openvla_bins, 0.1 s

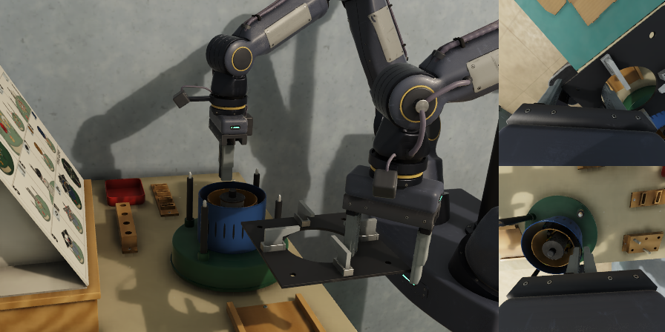R -46 13 1083, -5 94 34, -27 -34 90, 7. L 173 127 738, -4 94 35, -88 -20 42, 75. Base. Camera 546, 5 -94 -35

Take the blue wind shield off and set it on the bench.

128 132 130 128 128 128 20 128 128 128 128 128 128 151 128 128 128
